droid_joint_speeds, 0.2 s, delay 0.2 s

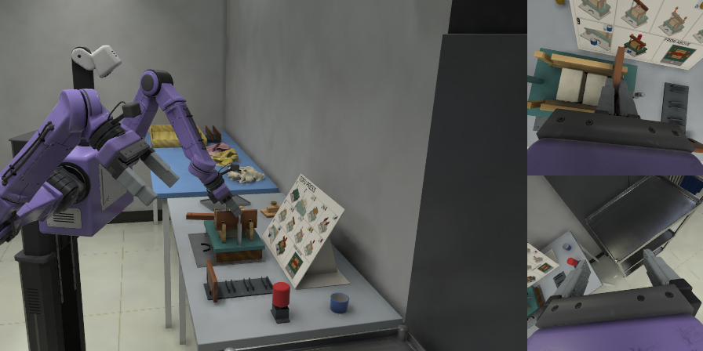R joints 144 89 84 92 52 110 -27, 471 -559 1246, 74 -5 -67, -10 -99 -4, 94. L joints 157 -4 25 122 93 36 103, 508 142 944, 55 21 -81, 36 -93 0, 11. Torso joints 695. Base. Camera 759 -1408 1526, -10 96 -27, 99 11 3

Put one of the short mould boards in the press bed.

[0.00, -0.01, 0.00, 0.00, 0.00, 0.01, 0.00, 0.00, -0.13, -0.03, -0.02, -0.01, -0.24, 0.00, 0.25, 1.00, -0.002, 0.000, 0.000, 0.00]
